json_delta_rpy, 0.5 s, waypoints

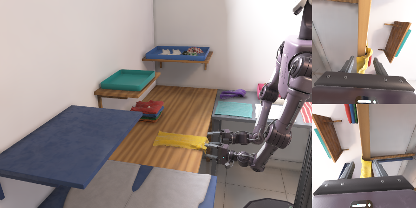R 476 -73 778, 98 21 -2, -2 0 -100, 58. L 474 62 777, 98 -20 -2, 2 0 100, 58. Base. Camera 335 1386 1624, 29 -88 -39, -95 -30 -3

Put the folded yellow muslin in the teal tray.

{"right": {"position": {"x": 5.5, "y": 0.6, "z": 0.3}, "rotation": {"roll": 0.0, "pitch": 0.1, "yaw": 0.0}}, "left": {"position": {"x": 6.2, "y": 0.4, "z": 0.3}, "rotation": {"roll": 0.0, "pitch": 0.1, "yaw": 0.0}}, "base": {"forward": 0.2, "left": 0.0, "turn_left": 0.0}}
